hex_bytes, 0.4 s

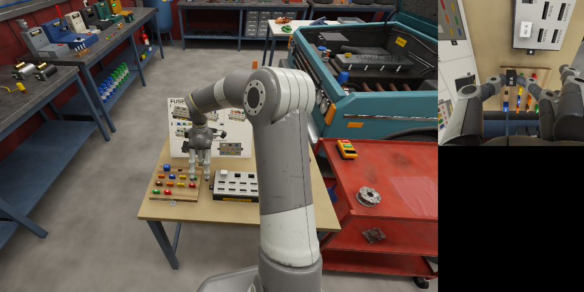R -73 669 607, 0 100 -3, -6 -3 -100, 15, tips 0 -20 175, 30 103 173, 0 19 178, -30 108 170. Camera 790, 0 70 72, 100 0 0

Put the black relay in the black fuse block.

C998C77FD7DD7FE7FCFEF8008008008007BC80F800800800800800800
